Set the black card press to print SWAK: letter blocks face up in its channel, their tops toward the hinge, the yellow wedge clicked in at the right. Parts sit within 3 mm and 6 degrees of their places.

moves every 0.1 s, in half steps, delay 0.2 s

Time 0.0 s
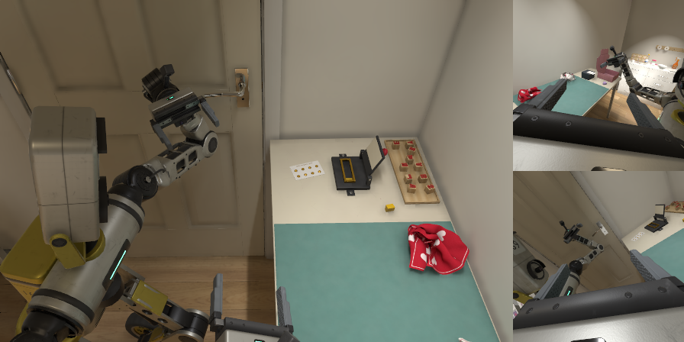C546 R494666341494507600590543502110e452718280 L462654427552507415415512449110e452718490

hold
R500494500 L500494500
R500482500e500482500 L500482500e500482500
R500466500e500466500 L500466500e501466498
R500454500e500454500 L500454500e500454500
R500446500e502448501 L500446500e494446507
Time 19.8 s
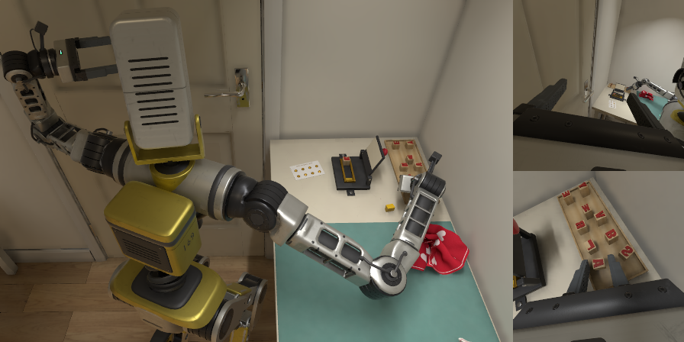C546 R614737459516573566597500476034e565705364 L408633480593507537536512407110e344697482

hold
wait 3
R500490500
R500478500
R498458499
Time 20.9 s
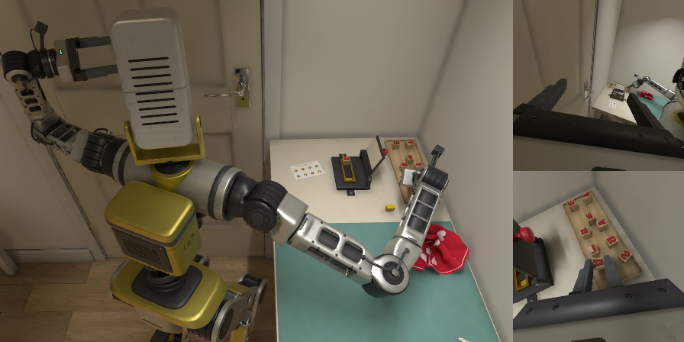C546 R614729460516573566597501476021e566702364 L408633480593507537536512407110e344697482

R437416537520492498500
R425432542521490498500
R418448542520488498500
R414472541515488500500
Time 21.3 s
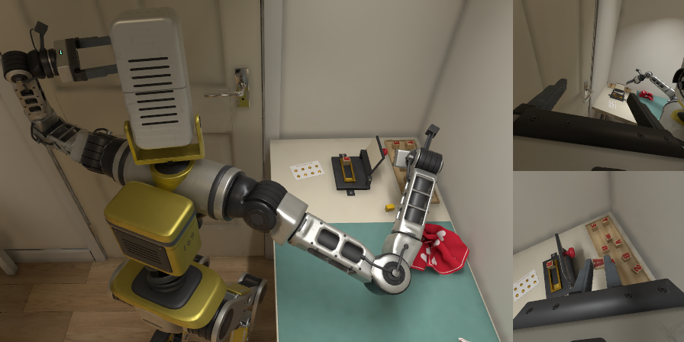C546 R604711465514565575598501480021e566701364 L408633480593507537536512407110e344697482

R414496541506488500500
R414526541498486499500
R419548538490486499500
R434558530485488500500e522442511
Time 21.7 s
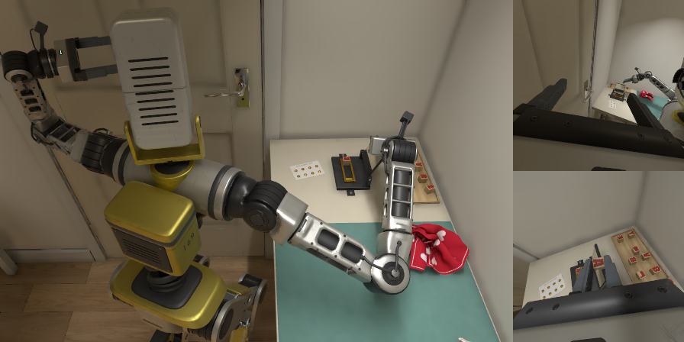C546 R588704473509557582599502487021e566702365 L408633480593507537536512407110e344697482

R453560523481490501500e523446521
R466560517479492500500e514492536
R477558514481494501500
R482554511485494500500
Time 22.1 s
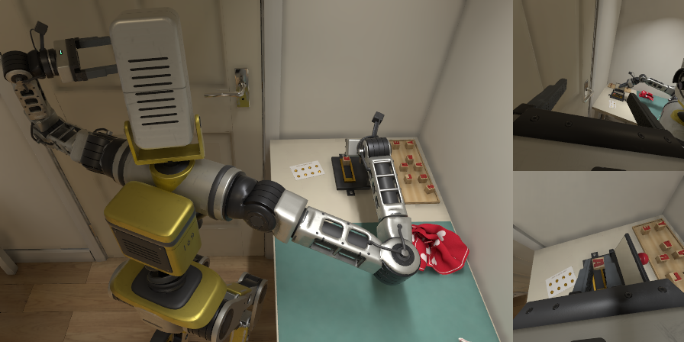C546 R572715481502565576600501497021e570692368 L408633480593507537536512407110e344697482

R490540505492496500500
R496524501
R501512498
hold
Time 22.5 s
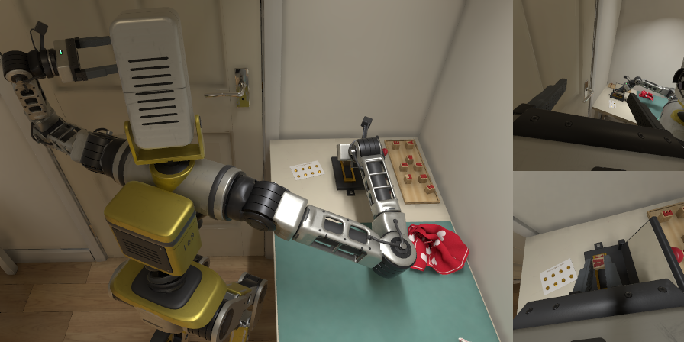C546 R568726483499573569600500501021e571699374 L408633480593507537536512407110e344697482

hold
hold
R501502498498502499500
R501506496
R501514496
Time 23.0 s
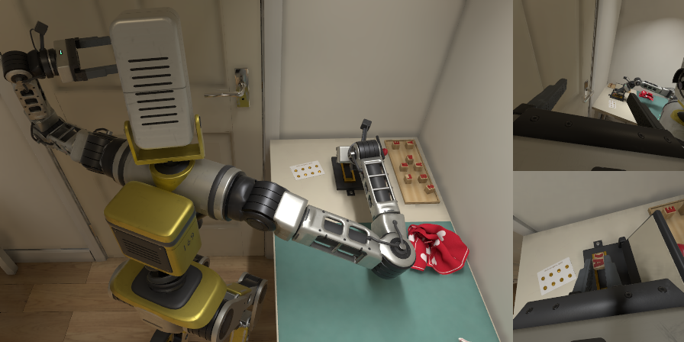C546 R568728483499573569600500501021e571699374 L408633480593507537536512407110e344697482

R501522498
R500524500
R500522500
R500518500
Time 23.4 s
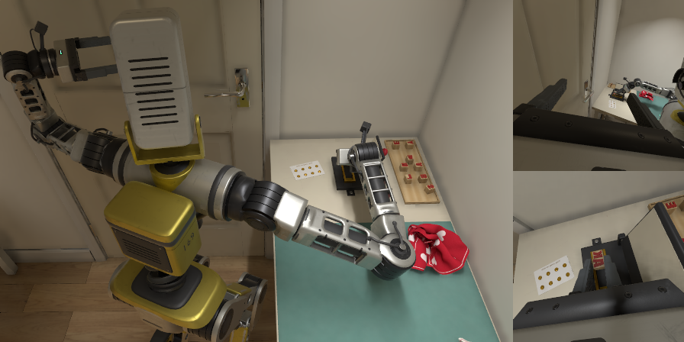C546 R568730482500573568600500500021e570699373 L408633480593507537536512407110e344697482

R499514502
R501512504
R502506507
R503500505
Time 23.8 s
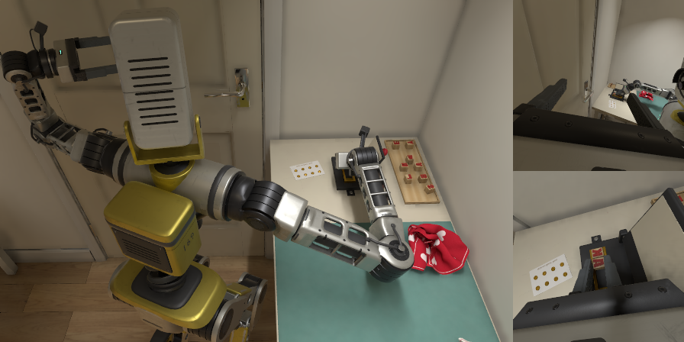C546 R568733483499573568600500500021e570701373 L408633480593507537536512407110e344697482

hold
hold
R502500501501500498510
hold
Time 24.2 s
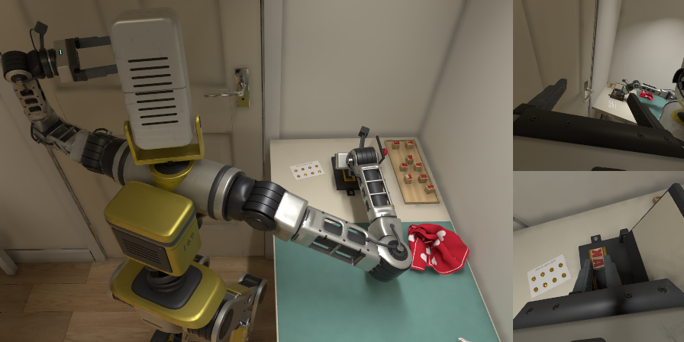C546 R568735483499574568600501500021e570702374 L408633480593507537536512407110e344697482

hold
hold
hold
R500490500
R500478500
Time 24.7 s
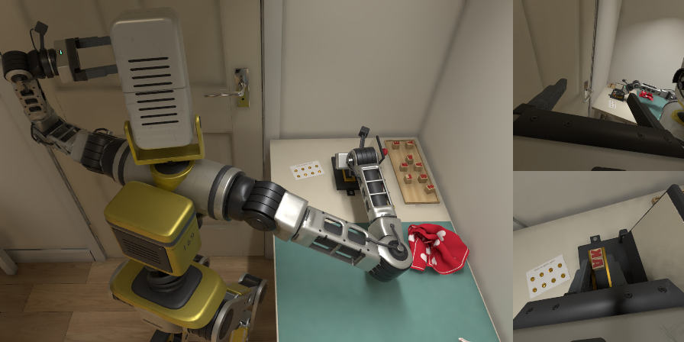C546 R568735483500573568600500500031e570702374 L408633480593507537536512407110e344697482

R503456503502500501500
R510438507504500499500
R524420516511502499500
R538412526517502499500
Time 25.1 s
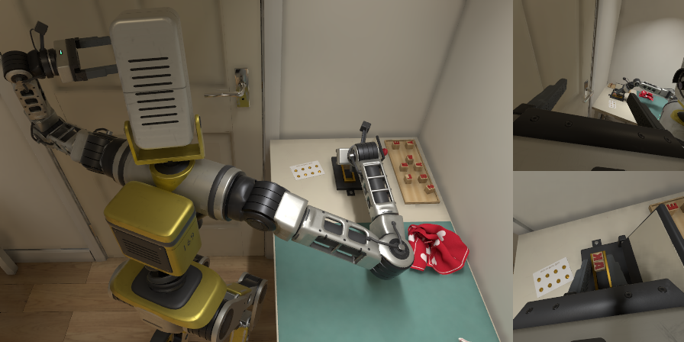C546 R568728484500573569600500500031e570701375 L408633480593507537536512407110e344697482

R553416533520500498500
R565428534520500496500
R572450532518500497500
R577474528513500498500
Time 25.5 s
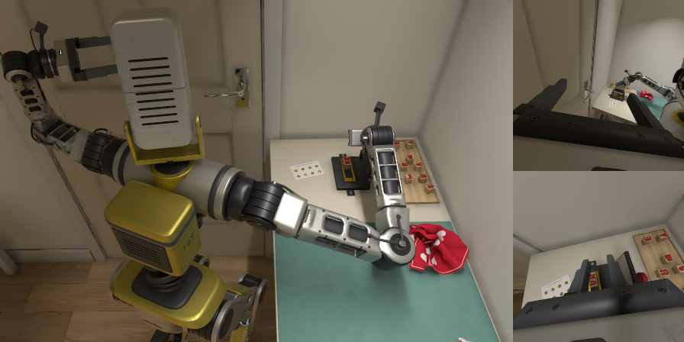C546 R578711489501564577600498500031e572699378 L408633480593507537536512407110e344697482

R583504521
R588526514499498498500
R589546504492498500500
R587560495487498502500
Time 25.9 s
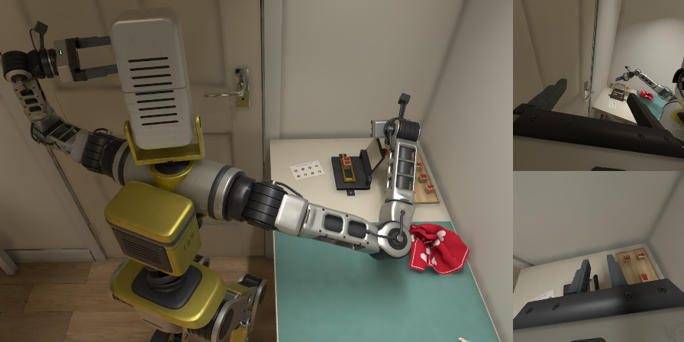C546 R595707495502558581600497500031e572702386 L408633480593507537536512407110e344697482

R581568489485498502500
R571570486483498501500
R554564487485500502500
R537556488489500503500
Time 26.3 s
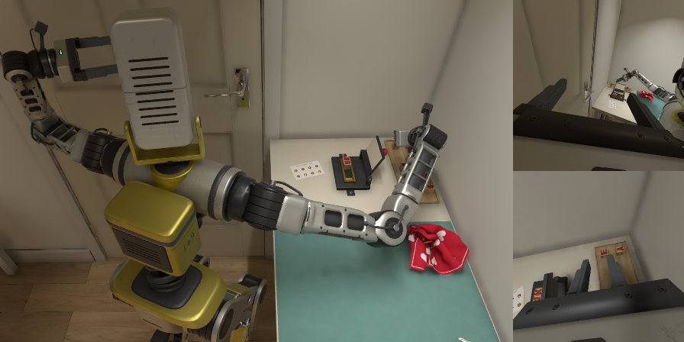C546 R612720494499566575600498503031e572703395 L408633480593507537536512407110e344697482

R521540492494500500500
R509526497496500499500
R502514499
R502506501
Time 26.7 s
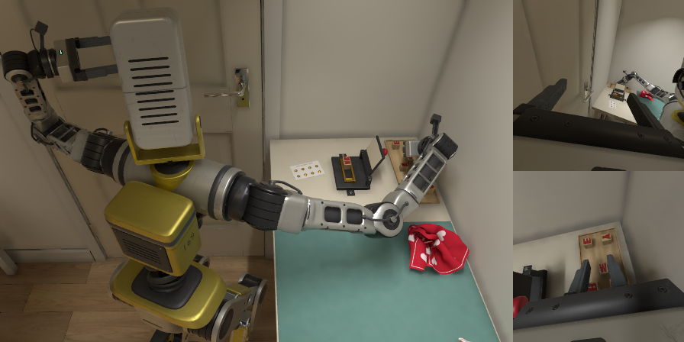C546 R619730492497571571600500503031e571703402 L408633480593507537536512407110e344697482

hold
R500500500
hold
hold
R502508501
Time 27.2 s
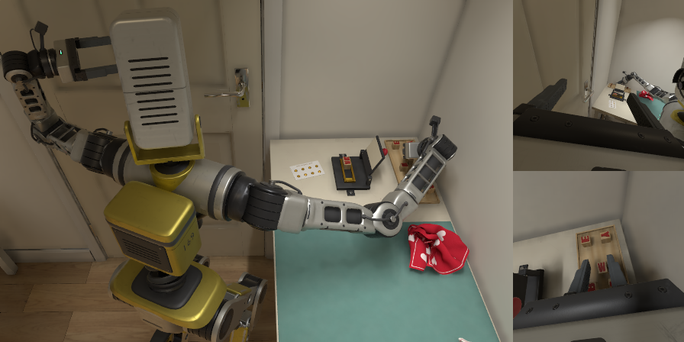C546 R619732492498571570600500503031e571704402 L408633480593507537536512407110e344697482

R504516501502498501500
R501522502
R502520501
R500518500
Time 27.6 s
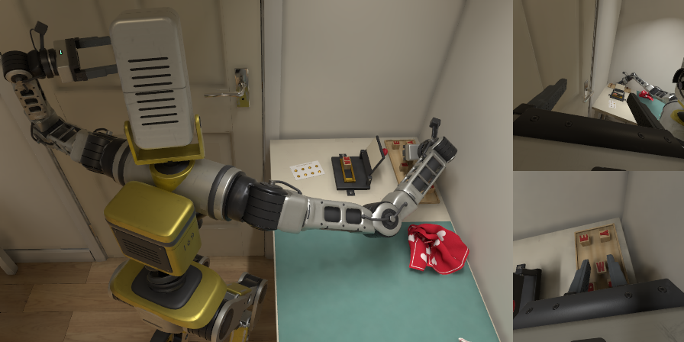C546 R620734492497571571600500504031e571704403 L408633480593507537536512407110e344697482

R500512500
hold
hold
R500500500500500500469
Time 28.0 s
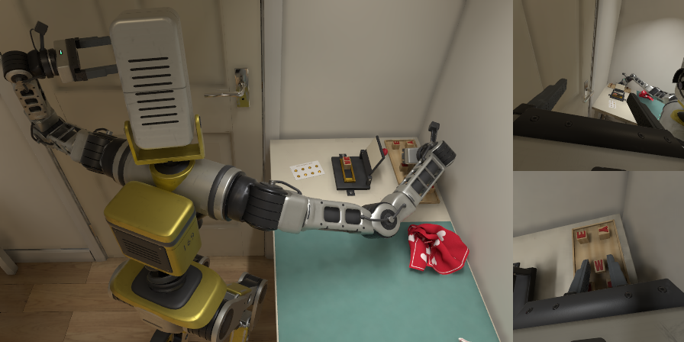C546 R620737492497571571600500504031e570705403 L408633480593507537536512407110e344697482

hold
hold
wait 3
R500490500
R500478500
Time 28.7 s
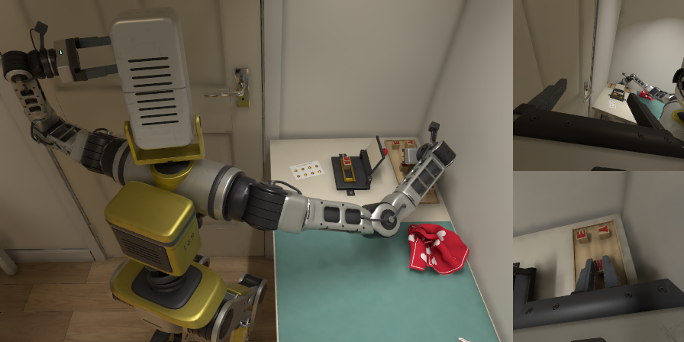C546 R620737492497571571600500504017e570705403 L408633480593507537536512407110e344697482

R498456499500502500500
R496438501500506500500
R486420498499522502500
R471412498499540502500e507488456
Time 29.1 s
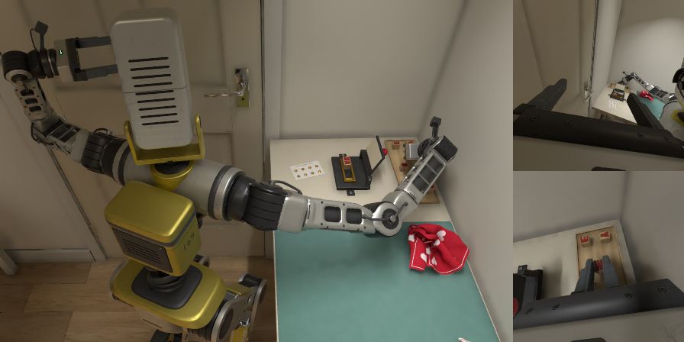C546 R620731492498571571600500503017e571704402 L408633480593507537536512407110e344697482

R456418493497554497500e504494457
R444428491493562494500e504490474
R435440487492568491500e505486497
R430448483491574487500e501494530
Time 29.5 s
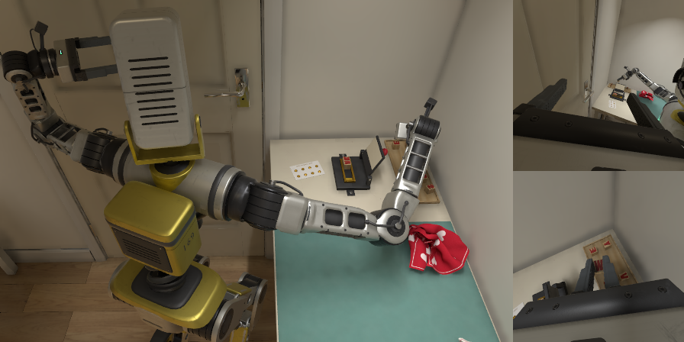C546 R614715491516571568598499478017e573701395 L408633480593507537536512407110e344697482

R423460477493576483500
R418468473496576480500e493494577
R432482477497562482500e497480566
R457494485499540489500e497484545
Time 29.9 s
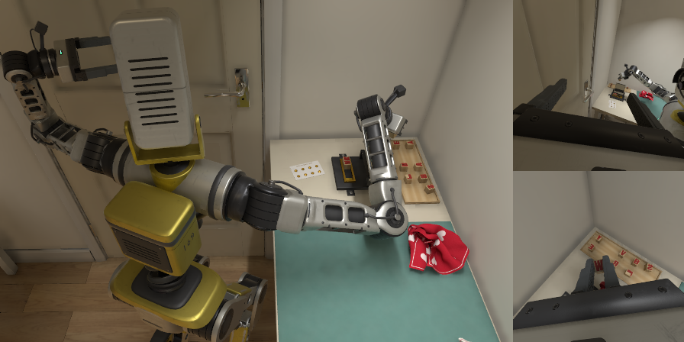C546 R600704487554571546573488433017e573700399 L408633480593507537536512407110e344697482

R472504489499524496500e495494532
R473504492499520496500e499486523
R471502493500520494500e508454515
R471504493500518494500e511428512
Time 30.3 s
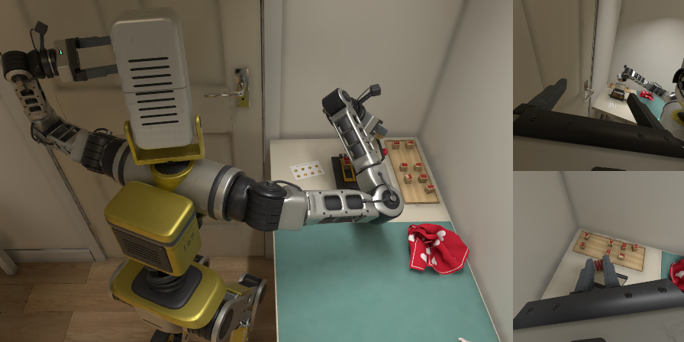C546 R589702483572565524545482413017e572697409 L408633480593507537536512407110e344697482

R474506490501520496500e509414511
R467518484504524499500e504408516
R458532479508530500500e495412524 Le505500506
R454544478510534503500e488430532
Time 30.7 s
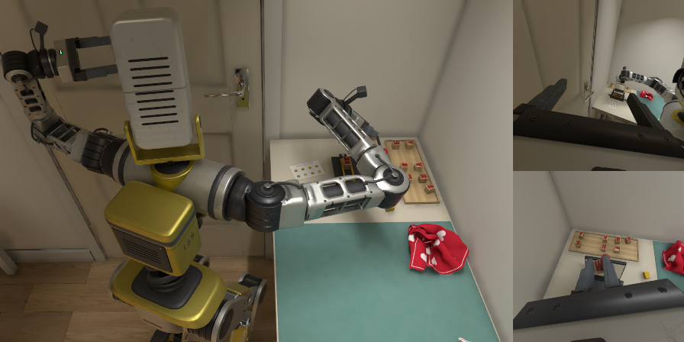C546 R582703481578561512529481406017e573684412 L408633480593507537536512407110e344697482

R456562478514532510500e487458528
R462576480520528517500e490478518
R473578486518520518500e496488507
R483568493512512514500e499502504
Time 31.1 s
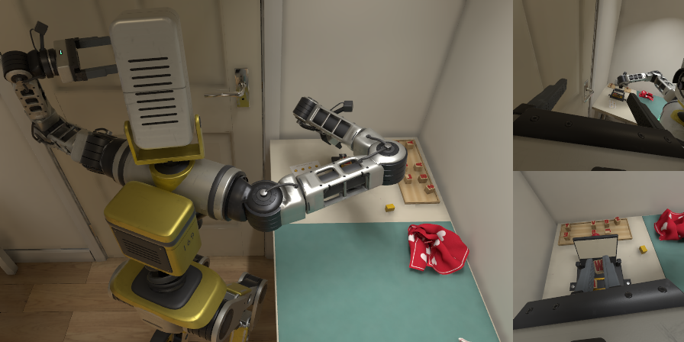C546 R574712477578563501510489401017e572670418 L408633480593507537536512407110e344696483

R492548498508504509500
R498530499505500506500
R500514500501500502500
hold
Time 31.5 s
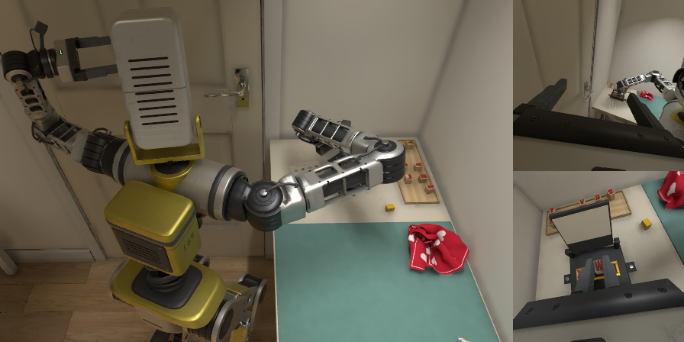C546 R570727475571570500501500400017e571669419 L408633480593507537536512407110e344696483

R499502502
hold
R500500500
hold
